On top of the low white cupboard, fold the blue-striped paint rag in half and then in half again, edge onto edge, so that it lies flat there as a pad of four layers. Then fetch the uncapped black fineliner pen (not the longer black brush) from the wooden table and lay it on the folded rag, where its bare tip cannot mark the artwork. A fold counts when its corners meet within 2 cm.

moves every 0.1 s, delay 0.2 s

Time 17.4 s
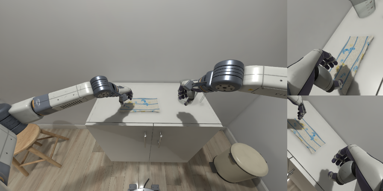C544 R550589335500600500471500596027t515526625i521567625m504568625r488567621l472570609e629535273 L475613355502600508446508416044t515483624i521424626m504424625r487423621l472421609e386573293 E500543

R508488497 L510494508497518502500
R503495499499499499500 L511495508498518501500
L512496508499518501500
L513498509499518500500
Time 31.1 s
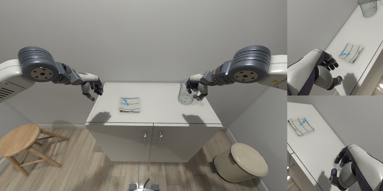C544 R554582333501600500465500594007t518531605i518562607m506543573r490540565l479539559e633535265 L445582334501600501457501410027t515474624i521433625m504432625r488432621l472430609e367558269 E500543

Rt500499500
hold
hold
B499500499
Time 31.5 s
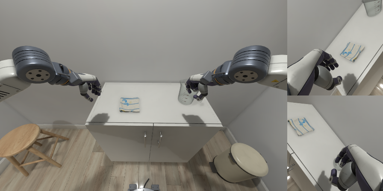C544 R554582333501600500465500594010t517529606i518564608m506543574r490540566l478539560e633535265 L444581333501600501461501408027t515474624i521433625m504432625r488432621l472430609e367557268 E500543

B496500495
B492500488
B488500481
B483500475
B479499469
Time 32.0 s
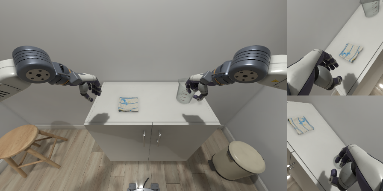C544 R555582333501600500465501594010t517529606i518564608m506543574r490540566l478539560e633535266 L444582332501600500461501408027t515474624i521433625m504432625r488432621l472430609e366557267 E500543

L500500500500499500500 B474499463
B469499458
B465497453
B460495446
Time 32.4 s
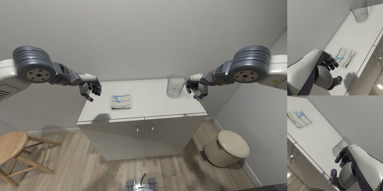C544 R554582333500600500465500594010t517529606i518564608m506543574r490540566l478539560e632535268 L444582333501600500462500408027t515474624i521433625m504432625r488432621l472430609e366557267 E500543

B456493442
B450490437
B446487433
B443483430
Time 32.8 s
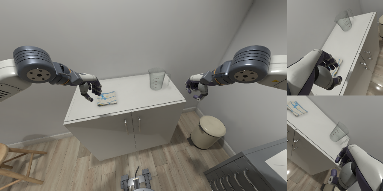C544 R555582333501600500465501594010t517529606i518564608m506543574r490540566l478539560e631535270 L444582333501600500462500407027t515474624i521433625m504432625r488432621l472430609e365557267 E500543

B440479427
B437475423
B436470421
B436465419
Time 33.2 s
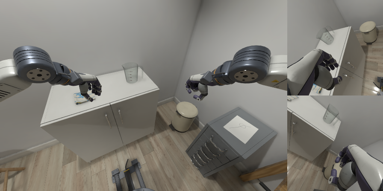C544 R555582333500600500465500594010t517529606i518564608m506543574r490540566l478539560e630535271 L444582333501600500462500407027t515474624i521433625m504432625r488432621l472430609e364557267 E500543

B436460418
B437456416
B439452416
B443448417
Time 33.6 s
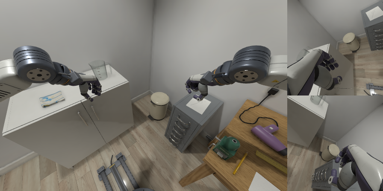C544 R555582333500600500465500594010t517529606i518564608m506543574r490540566l478539560e629536272 L444582333501600500462500407027t515474624i521433625m504432625r488432621l472430609e363557267 E500543

B447445417
R500500500500500500500 B451444418
B455442418
B461441421
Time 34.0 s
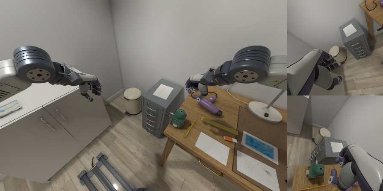C544 R554582333500600500465500594010t517529606i518564608m506543574r490540566l478539560e633536264 L444582333501600500462500407027t515474624i521433625m504432625r488432621l472430609e367557268 E500543

B466442424
B470444426
B475446429
B481449434
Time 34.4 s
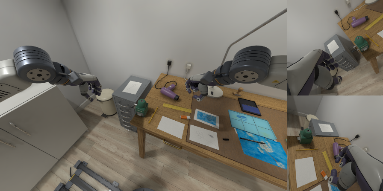C544 R554582333500600500465500594010t517529606i518564608m506543574r490540566l478539560e628536269 L444581333500600500462500407027t515474624i521433625m504432625r488432621l472430609e362557266 E500543

B485454440
B488458443
B491462448
B493466453
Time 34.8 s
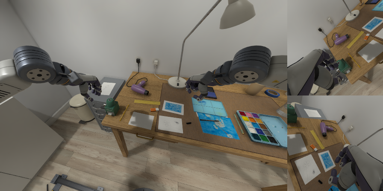C544 R554582333500600500465500594010t517529606i518564608m506543574r490540566l478539560e629536267 L444581333500600500462500407027t515474624i521433625m504432625r488432621l472430609e363557266 E500543

B495470459
B498475465
B499480470
B498485477
